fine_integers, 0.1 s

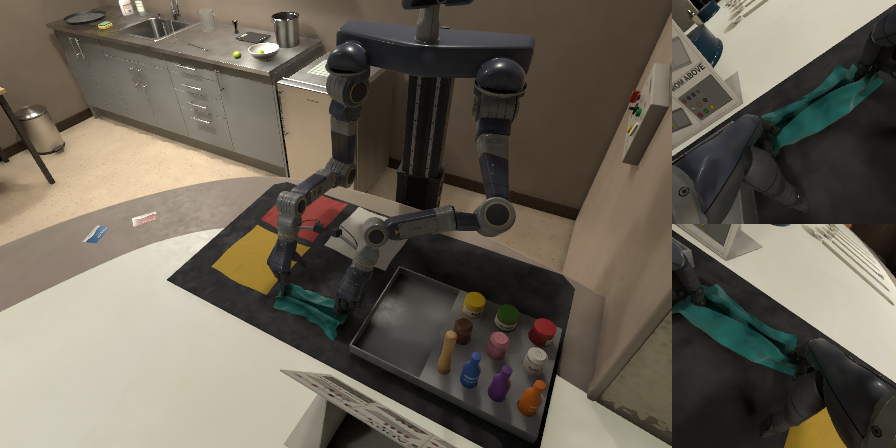R 492 -240 18, -10 13 -99, 98 -13 -11, 71, tips 15 -13 123, 15 103 124, 7 44 74, -10 40 66, -22 39 59. L 510 -58 20, -14 -10 -98, -98 15 12, 67, tips 15 12 123, 16 -97 126, 6 -43 74, -10 -40 66, -22 -39 60. Base. Camera 1193 233 989, -67 -31 -67, -38 92 -4
49155,-23951,1835,-22487,-19529,-216,7118,1526,-1273,12257,1522,10332,12444,662,4357,7428,-997,4033,6577,-2151,3902,5940,51007,-5842,1965,19359,-22463,-187,6747,1530,1235,12298,1558,-9716,12560,642,-4308,7443,-984,-4009,6571,-2156,-3877,5957,0,0,0

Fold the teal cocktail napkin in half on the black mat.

48904,-23865,1473,-22384,-19443,-42,7017,1502,-1343,12227,1522,10145,12489,663,4358,7439,-1001,4023,6578,-2083,3915,5887,50750,-5854,1746,19308,-22401,-349,6465,1494,1244,12315,1606,-9096,12664,606,-4324,7378,-988,-4000,6570,-2134,-3873,5954,9,-6,0
